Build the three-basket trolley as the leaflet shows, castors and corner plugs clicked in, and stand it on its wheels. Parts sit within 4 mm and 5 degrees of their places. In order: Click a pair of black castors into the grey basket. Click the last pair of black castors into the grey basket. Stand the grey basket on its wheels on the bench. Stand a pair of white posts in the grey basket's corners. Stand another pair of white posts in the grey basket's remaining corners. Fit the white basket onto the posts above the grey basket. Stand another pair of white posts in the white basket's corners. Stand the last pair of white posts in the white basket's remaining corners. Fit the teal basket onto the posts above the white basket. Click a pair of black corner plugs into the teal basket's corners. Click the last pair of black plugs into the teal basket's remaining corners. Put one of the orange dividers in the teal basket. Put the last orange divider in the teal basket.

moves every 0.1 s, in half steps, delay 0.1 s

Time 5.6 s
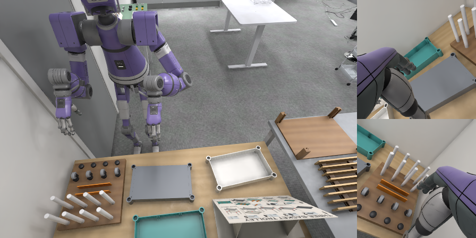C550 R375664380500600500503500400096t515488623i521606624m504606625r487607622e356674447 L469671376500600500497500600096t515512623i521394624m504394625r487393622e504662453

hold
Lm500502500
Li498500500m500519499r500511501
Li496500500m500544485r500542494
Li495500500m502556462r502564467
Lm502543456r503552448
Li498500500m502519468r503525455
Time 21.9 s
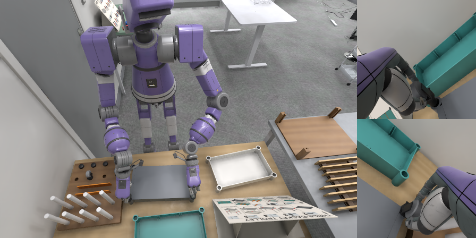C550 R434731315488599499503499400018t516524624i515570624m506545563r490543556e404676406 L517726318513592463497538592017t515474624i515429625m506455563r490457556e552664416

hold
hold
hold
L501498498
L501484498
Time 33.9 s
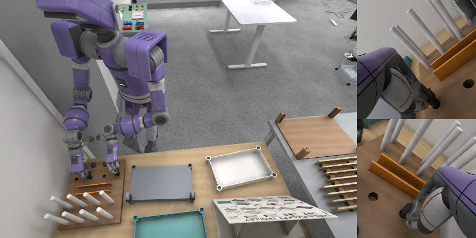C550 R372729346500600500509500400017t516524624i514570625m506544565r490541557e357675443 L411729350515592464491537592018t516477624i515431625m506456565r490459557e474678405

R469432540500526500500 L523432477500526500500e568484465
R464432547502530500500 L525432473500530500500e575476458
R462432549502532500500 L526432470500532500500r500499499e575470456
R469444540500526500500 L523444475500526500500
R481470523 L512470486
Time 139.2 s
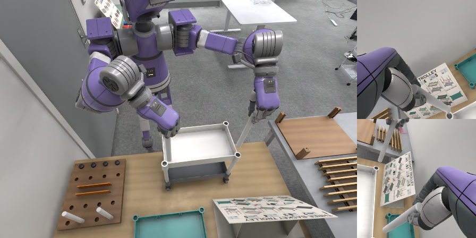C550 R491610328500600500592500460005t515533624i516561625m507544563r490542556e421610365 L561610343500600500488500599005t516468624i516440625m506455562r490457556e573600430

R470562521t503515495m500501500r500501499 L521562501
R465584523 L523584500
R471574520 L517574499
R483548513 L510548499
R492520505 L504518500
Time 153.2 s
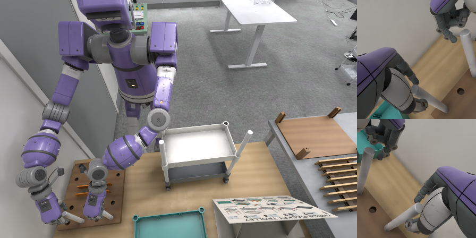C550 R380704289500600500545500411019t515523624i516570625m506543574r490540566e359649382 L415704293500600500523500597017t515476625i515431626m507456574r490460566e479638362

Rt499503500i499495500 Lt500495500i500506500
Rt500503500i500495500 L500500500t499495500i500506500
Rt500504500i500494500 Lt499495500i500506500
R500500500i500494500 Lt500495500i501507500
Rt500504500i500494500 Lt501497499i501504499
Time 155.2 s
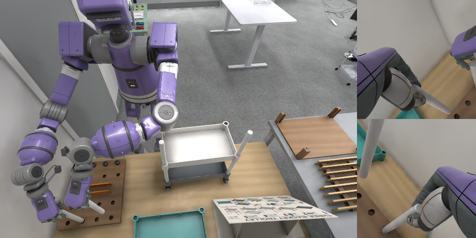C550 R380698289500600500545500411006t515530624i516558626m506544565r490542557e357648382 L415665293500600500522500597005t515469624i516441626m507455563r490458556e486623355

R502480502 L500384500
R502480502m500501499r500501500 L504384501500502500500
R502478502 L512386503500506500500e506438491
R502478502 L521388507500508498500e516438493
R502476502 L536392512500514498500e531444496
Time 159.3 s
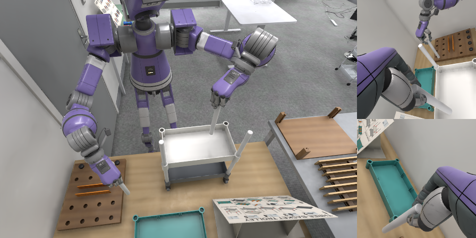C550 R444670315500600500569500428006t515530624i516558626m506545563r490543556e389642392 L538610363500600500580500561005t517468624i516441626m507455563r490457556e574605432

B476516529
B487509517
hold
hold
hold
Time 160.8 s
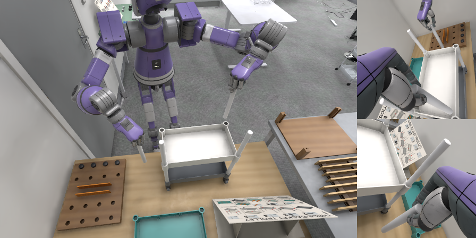C550 R457652347500600499582499442006t515530624i516558626m506545563r490543556e388640402 L556616385500600500576500565005t517468624i516441626m507455563r490457556e584608459

R509394515502488501500 L510518506
R522402528502488501500 L508520505500502500500
R541426552500488500500 L507522507500504500500t501484495
R554456572500488500500e521476482 L507520507500504500500
R563480587500488500500e515482488 L508518505500504500500
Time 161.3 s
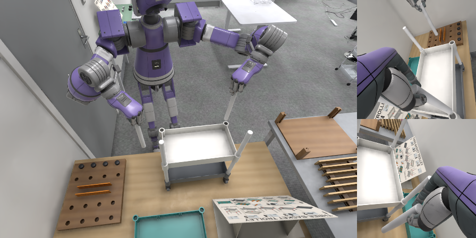C550 R461627354500600499587500451006t515530624i516558626m506545563r490543556e394628394 L558621387500600500578500562005t517468624i516441626m507455563r490457556e584610462

R563494587500490500500 L508518505
R561508583503490499500 L508520505500502500500
R555516575503490499500 L506520506500502500500
R534514547 L503512502500502500500
R514506519 L502504501
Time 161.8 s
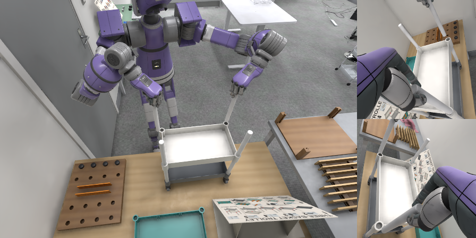C550 R477625375500600500592500460006t515530624i516558626m506545563r490543556e400627391 L560626388500600500580500560005t517468624i516441626m507455563r490457556e585612464

R500500500
hold
hold
hold
hold
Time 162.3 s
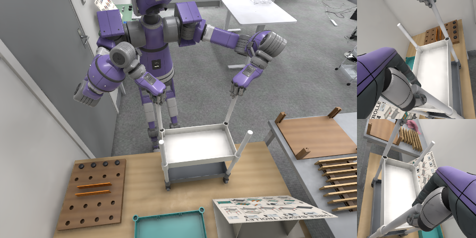C550 R478626378500600500592500461006t515530624i516558626m506545563r490543556e401628391 L560626388500600500580500560005t517468624i516441626m507455563r490457556e585612465

hold
R497500498 L497498498
hold
hold
hold
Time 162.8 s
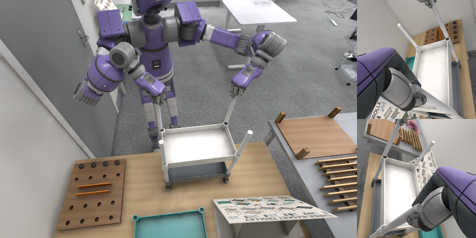C550 R478626378500600500592500461006t515530624i516558626m506545563r490543556e401628391 L560626388500600500580500560005t517468624i516441626m507455563r490457556e585612464

R507502497 L500502496
R510504495 L499504490
hold
L500502496
L500500500
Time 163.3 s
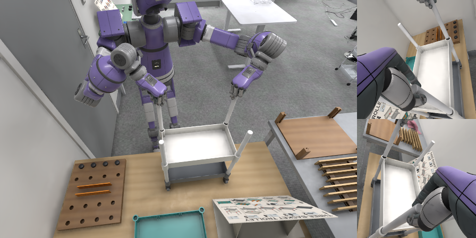C550 R479627377500600500592500461006t515530624i516558626m506545563r490543556e402628391 L560627387500600500580500560005t517468624i516441626m507455563r490457556e585613463

hold
hold
hold
R500502500 L500502500
R501506503 L499504502
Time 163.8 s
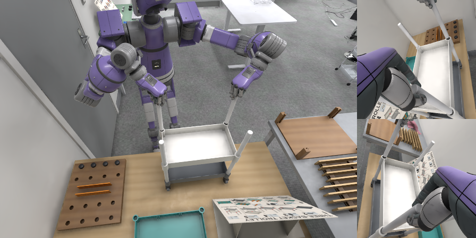C550 R479627377500600500592500461006t515530624i516558626m506545563r490543556e402628391 L560627387500600500580500560005t517468624i516441626m507455563r490457556e585613463

R501508503 L499508502
R501510503 L501510503
R500510500 L502510501
R500508500 L500508500
R500504500 L498506499
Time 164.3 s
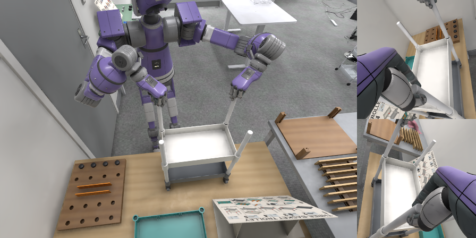C550 R479629377500600500592500461006t515530624i516558626m506545563r490543556e401629392 L560629387500600500580500560005t517468624i516441626m507455563r490457556e585613464

R500504500 L500504500
R500506500 L500504500
L500504500
R498506499 L500506500
R498508499 L500508500
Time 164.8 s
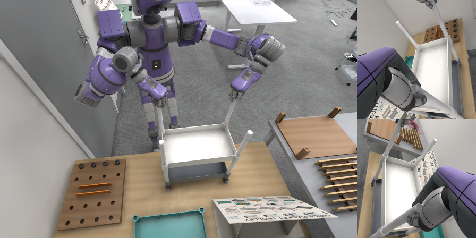C550 R479630377500600500592500461006t515530624i516558626m506545563r490543556e401630392 L560630387500600500580500560005t517468624i516441626m507455563r490457556e585614464

R498510499 L499510502t500484495i502517493
R499510502 L499512502
R499512502 L502512501
R500512500 L500512500
R498512499 L500510500
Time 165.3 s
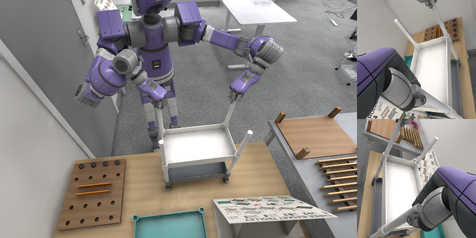C550 R479633377500600500592500461006t515530624i516558626m506545563r490543556e400632393 L560633387500600500580500560005t516469624i516441625m507455563r490457556e585615465

R498512499 L500512500
R500508500 L500510500
R502504501
R500500500 L500500500
L501500498
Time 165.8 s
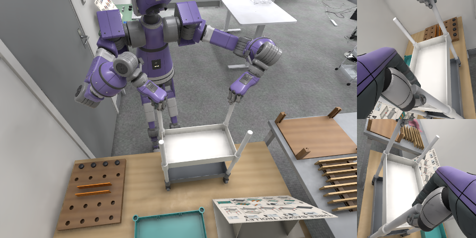C550 R479635377500600500592500461006t515530624i516558625m506545563r490543556e399633394 L559635387500600500580500560005t516468624i516441625m507455563r490457556e585616466

hold
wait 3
Rt502510498i502490497 Lt501490498i502510497
R501498498t500502500i500498500 L498498499t500498500i500502500
R501496498t500499500i500501500 Lt500501500i500499500
R500496500t500499500i500501500 L500490500t500501500i500499500
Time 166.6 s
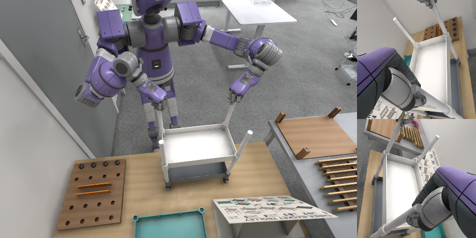C550 R479635377500600500592500461007t515530624i516559626m506545563r490543556e399633394 L559635387500600500580500560006t515469625i516440626m507455563r490457556e585616466

R500490500t500498499i500502499 L500456500499498502500t500502499i500498499
R498482499t500498500i500502500 L496420500496492502500t500502500
R498476499t500494500i499509500m500499503r500499503 L489422498493480503500t500506500i499492500m500501503r500501503
R500474500t500495500m500500504r500499505 L485446498491470504500t500505500m500500504r500501505
R500474500t500498500m500497506r500499505 L484464499487464506500t500503500m500501508r500501505
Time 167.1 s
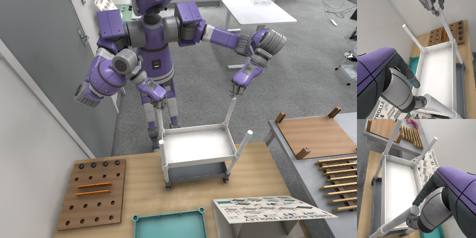C550 R479631377500600500592500461012t515526624i516563626m506545563r490543557e400631393 L558622387499600497576503565011t515472624i515437625m507455563r490457556e585612464

R500472500500502500500m500499507r500499505 L484470499487464506500r500501506
R500474500m500500504r500499505 L482472498487464506500m499499504r500501505
R500474500m500501504r500499504e498474492 L482472498489464507500m499500502r500501504
R499474497501502498500e492470490 L482472498487462509500m500500502r500501502
R499472494501506498500r500499501e491470492 L481472500486464508500m500500502r500501501
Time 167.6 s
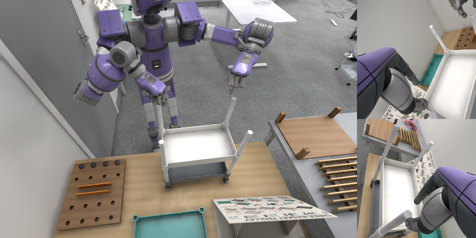C550 R479625377500600500592500460017t515524624i515570626m507543571r490541565e401626391 L554614386497599486551514585017t515476624i515431626m506456571r490459565e587610471

R500474493502508497500m500500502e499478494 L481474500487464506500m500500502
R500472493502508497500 L482470498487464506500m500500502
R500476493504506498500 L481474497489464507500
R500476493501506498500 L481472497487464506500
R499474494501506498500 L481470497487464506500
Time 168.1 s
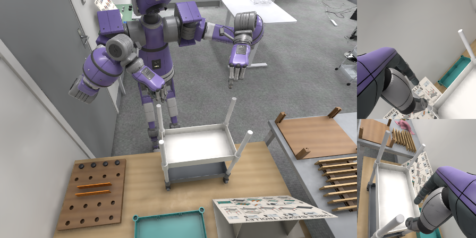C550 R479618375502600502589499455017t515524624i515570626m507543574r490540566e401620389 L549607385498596474520526594017t515476624i515431626m506456574r490460566e588608473

R497476493501506498500e496476495 L482472498489464507500
R498484496501504498500e493480496 L488482500492476505500
hold
hold
L500500500
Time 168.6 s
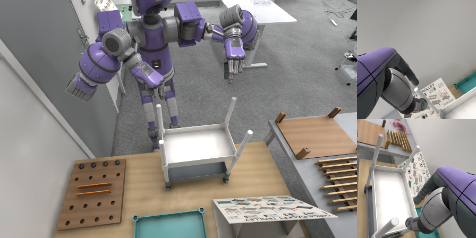C550 R478613374504600503587498451017t515524624i515570626m507543574r490540566e401616388 L546601384501594466497534594017t515476624i515431626m506456574r490460566e587607469

hold
hold
L500502500
hold
R502500501
hold
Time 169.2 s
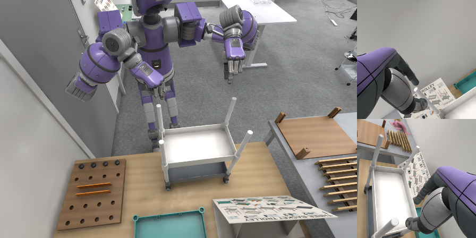C550 R478613374504600503587498451017t515524624i515570626m507543574r490540566e401616388 L546602384501594466497534594017t515476624i515431626m506456574r490460566e587607469

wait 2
B502498501
B510494505
B521487511
B532479517
B541473521
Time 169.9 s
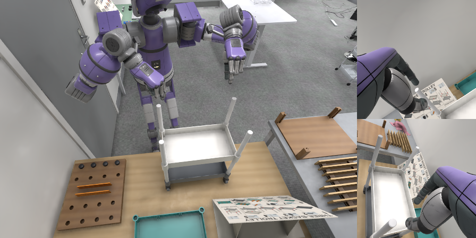C550 R479613372504600502588498452017t515524624i515570626m507543574r490540566e401616383 L546601383501594465496535594017t515476624i515431626m506456574r490460566e587607467

B548469524
B552467526
B555465528
R501502496 B552467526
B548470524
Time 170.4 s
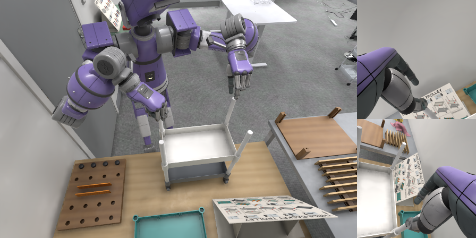C550 R481613344503600503592498460017t515524624i515570626m507543574r490540566e403616350 L547602361504594466487535593017t515476624i515431626m506456574r490460566e580607450

B541474521
L502498510 B534478518
B523485513
B512492507
hold
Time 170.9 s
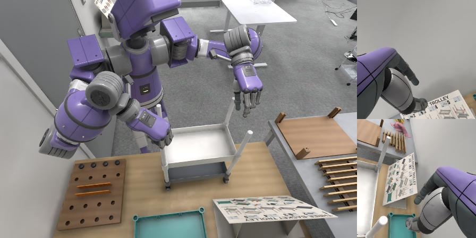C550 R485614322503600504594498467017t515524624i515570626m507543574r490540566e407616323 L550602343507594467481534592017t515476624i515431626m506456574r490460566e576607435

hold
hold
hold
hold
hold
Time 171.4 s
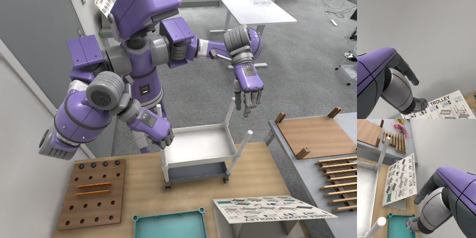C550 R486613322503600503594498467017t515524624i515570626m507543574r490540566e407616322 L550602344507594466481534592017t515476624i515431626m506456574r490460566e576607435

hold
hold
hold
hold
Lt500502500i500498500m500500501
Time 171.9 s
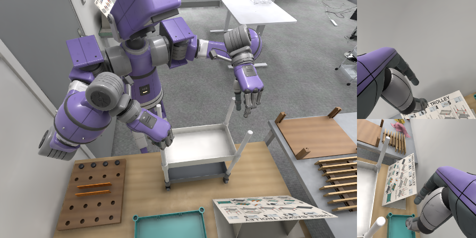C550 R485613322503600503594498467017t515524624i515570626m507543574r490540566e407616322 L550602344507594466481534592017t515476624i515431626m506456574r490460566e576607435

Lt500510502i500488502m499500514
Lt500523501i504475501m498484537
Lt500531499i504473499m498455547
Lt500527497i508476497m500445536
Lm502453515
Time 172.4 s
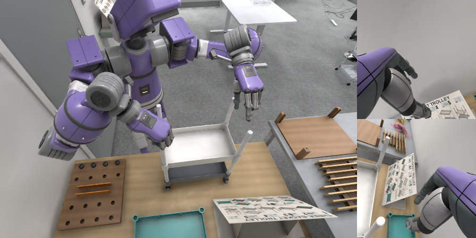C550 R485613322503600503594498467017t515524624i515570626m507543574r490540566e407616322 L550602344507594466481534592055t515496626i518408627m505443610r490460566e576607435

Lm502474502
hold
hold
Ri500501500
Rt500494501i500508501m499500508r500499503
Rt500481502i502519501m498507527r500499519
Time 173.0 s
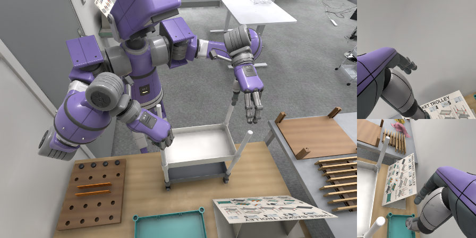C550 R485613322503600503594498467017t515524624i515570626m507543574r490540566e407616322 L550602344507594466481534592096t515512623i523394624m506394625r490460566e576607435

Rt500470500i502529499m497533545r498521547
Rt500470498i502527498m496557542r497555552
Ri505517498m499556524r497561536
Ri504508499m501530506r499548510
Rm502514499r500519499
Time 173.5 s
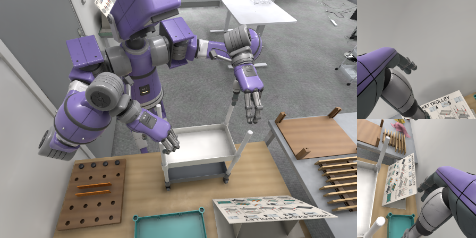C550 R485613322503600503594498467092t515490624i518603625m502593626r487584623e407616322 L550602344507594466481534592096t515512623i523394624m506394625r490460566e576607435

Rm501505499r501510498
hold
hold
hold
R502502456503510497500t500510501i500495500m500494500r500494500
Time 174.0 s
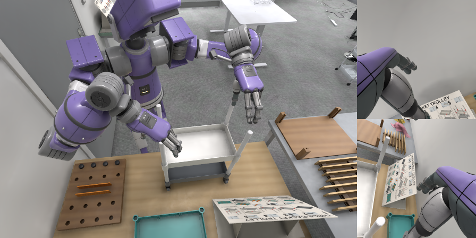C550 R485613322503600503594498467096t515488623i521604625m504606625r488607622e407616322 L550602344507594466481534592096t515512623i523394624m506394625r490460566e576607435

R504508412507520495500t500515501i500489500m500488500r500489500
R506524392511526494500t500515501i500490500m500488500r500488500
R507544401510528492500t500512500i501494499m500488500r500489500
R503570422510528492500t500513500i501493499m500488500r500488500
R500590446507528493500t500513500i500489500m500488500r500488500
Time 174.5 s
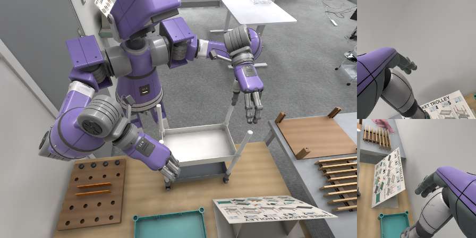C550 R487618303508599509588497452073t515504624i521592626m504593625r488594622e406618322 L550602343507594466481534592096t515512623i523394624m506394625r490460566e576607435

R500604470507526493500t500512500i500489500m500488500r500488500
R499610486505524494500t500503500i500488500m500488500r500488500
R500612497507522495500t500502500i500495500m500495500r500495500
R499610499507522495500t500502500i500495500m500495500r500495500
R499614501508522494500i500496500
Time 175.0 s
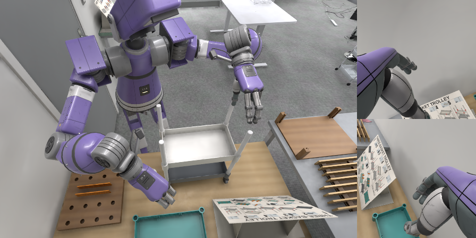C550 R487643296516598513575497434044t515517625i521577625m504575625r488576622e400633328 L550602344507594466481534592096t515512623i523394624m506394625r490460566e576607435

R497612500508520494500t500500499i500499500m500499500
R497614500507520495500t500506499i500496499m500498499
R499614499505522494500t500502500i500498500m500499500
R501612501505522494500t500507500i500495500m500498500
R499608501507522495500t500498501i500501501m500501501
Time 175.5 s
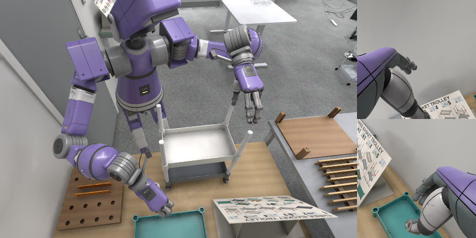C550 R487672296523596516561498421036t515522624i521572625m504573625r488574622e395647338 L550602344507594466481534592096t515512623i523394624m506394625r490460566e576607435

R499610501507522495500e500538535
R499612499508522494500
R499612499505520494500
R499612501505520494500
R499610501507522495500
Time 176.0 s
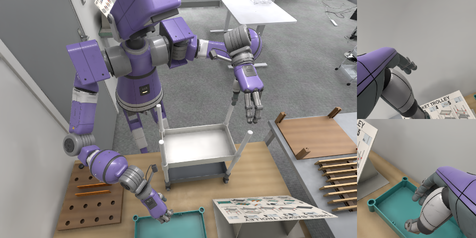C550 R487701296531593518545502411038t515520625i521573626m504574626r488574622e396658347 L550602344507594466481534592096t515512623i523394624m506394625r490460566e576607435

R499610499507522495500
R499610499507522495500
R499604501505520494500
R499570501503514497500
hold
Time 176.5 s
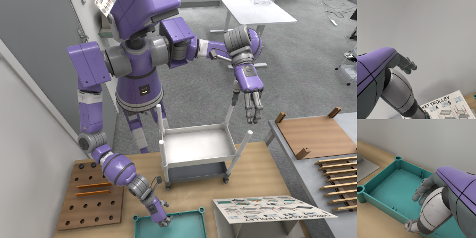C550 R487729296538591517529506404038t515520625i521573626m504574626r488574622e404666356 L550602344507594466481534592096t515512623i523394624m506394625r490460566e576607435

hold
hold
hold
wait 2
R503498500
hold
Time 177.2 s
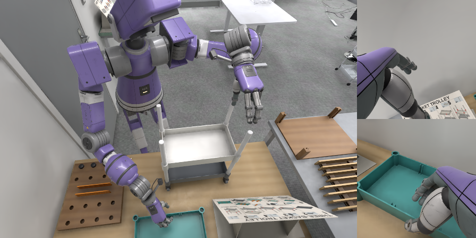C550 R487732296539591516526506404038t515520625i521573626m504574626r488574622e405667357 L550602344507594466481534592096t515512623i523394624m506394625r490460566e576607435

hold
hold
R500530500t500506500i500493500m500494500r500495500
R500558500
R500566500t500506500i500492500m500494500r499495500
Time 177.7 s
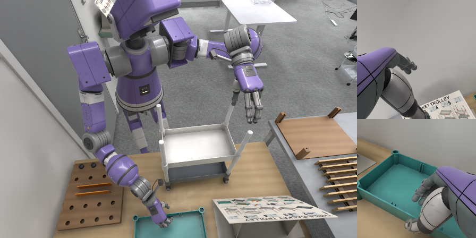C550 R487736296539591516526506404033t515523625i521570626m504571626r488572622e406667357 L550602344507594466481534592096t515512623i523394624m506394625r490460566e576607435

R499550499t500506499i500492499m500494499r499495500
R499536501t500505500i500493500m500494500r500495500
R500518500t500505500i500493500m500494500r500494500
R501506499i500494500m500495500r500494500
Rt500505500i500493500m500494500r500494500
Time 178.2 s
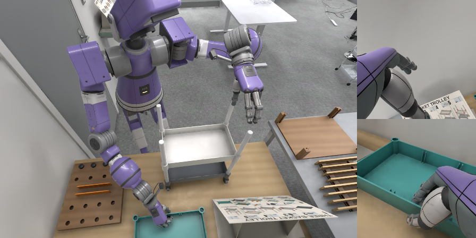C550 R487745296539591516526506404015t515531625i521559626m504562626r487564622e413667357 L550602344507594466481534592096t515512623i523394624m506394625r490460566e576607435

Rt500505500i500493500m500495500r500494500
Rt500505500i500494500m500495500r500494500
Rt500505500i500497499m500494500r500494500
Rt500505500m500495500r500494500
Rt500509497i499491497m500498499r500492500
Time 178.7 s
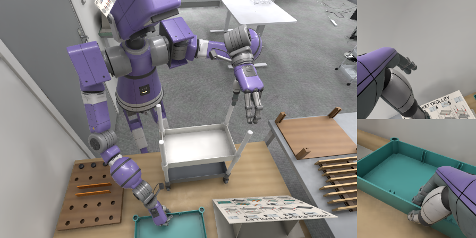C550 R488746296539591516526506404002t515536625i521553626m504554626r487555622e413667357 L550602344507594466481534592096t515512623i523394624m506394625r490460566e576607435

Rt502524489i498481492m500496496
Rt505537479i497473487m500491494
Rt506540476i497471485m500490494r502492496
Rt506540476i497470484m501491495r502492496
hold
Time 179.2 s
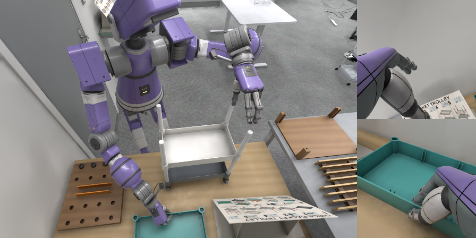C550 R488746296539591516526506404000t516539624i521552626m503551623r487549622e413667357 L550602344507594466481534592096t515512623i523394624m506394625r490460566e576607435

R500494500t505540476m502492496
R500484500
R500458500
R500434500e459496495
R500418500
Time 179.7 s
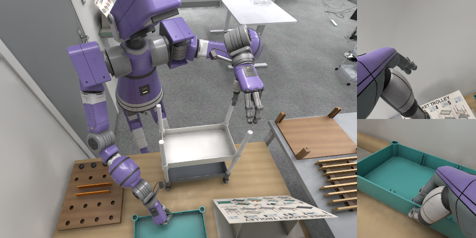C550 R487740296539591516526506404000t516539624i521552626m505550624r488547622e411668358 L550602344507594466481534592096t515512623i523394624m506394625r490460566e576607435

R499418501
R500420500
R501418499
R503416497
R501424499t503539476i496469483m499494496r501496498
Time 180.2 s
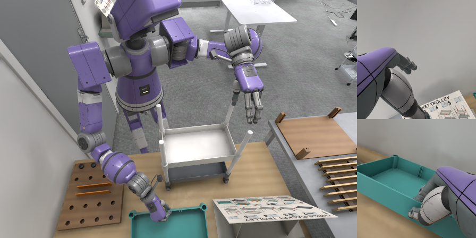C550 R487720296539591517526507404000t517540624i521553626m505550624r488546621e402666356 L550602344507594466481534592096t515512623i523394624m506394625r490460566e576607435

R500450497
R499480499
hold
R501498501499500499500
R500492500 Lt500494501i500503501m500503500
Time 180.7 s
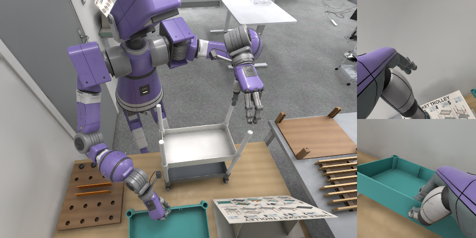C550 R487712296539590517526507404000t517540624i521553626m504550623r488546621e399664354 L550602343507594466481534592096t515512623i523394624m506394625r490460566e576607435

R500460500 L500496500t500488501i500508501m500509500
R500422500 L500494500t500485501i500511501m500512500
R501396499t502539477i496468483m501495498e487476472 L499492501t500487500i500512500m500512500
R499386499e490470466 L499492501t500488500i500511500m500512500
R500382500e494468465 L500492500t500487500i500511500m500512500
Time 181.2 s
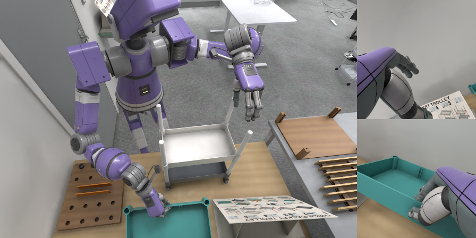C550 R487696296539590517526507404000t517540624i521553626m504550624r488546621e398662351 L550601344507594466481534592072t515495624i523408626m506407625r490460566e576607434

R500378500 L500492500t500485500i500511500m500512500
R500382500 L501492501t500494500i500511500m500512500
R500382497 L501492501t500497500i500511500m500511500
R499380499 L500492500t500498500i500505500m500505500
R500378500 L500492500i500504500m500504500
